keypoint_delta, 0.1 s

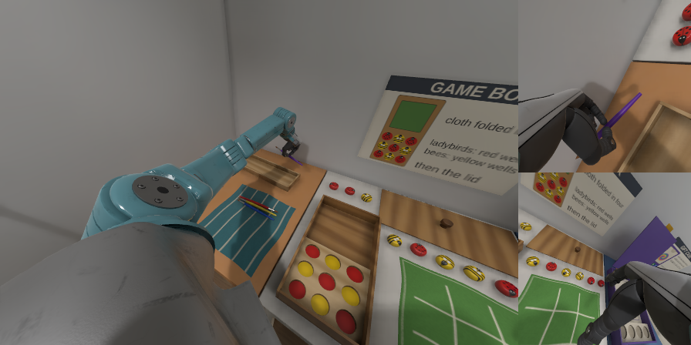R 461 298 66, 0 100 0, 86 0 50, 96, tips 15 -12 123, 21 106 124, 4 106 125. L 134 440 680, -22 97 7, -74 -12 -66, 0, tips 18 -35 107, 19 -56 108, 7 -44 67. Base. Head 60 38. Camera 505, 0 62 78, 100 0 0

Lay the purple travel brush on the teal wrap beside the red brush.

R500500500 L472499461509503491501502486t500498499i500503499m500500500 E499500
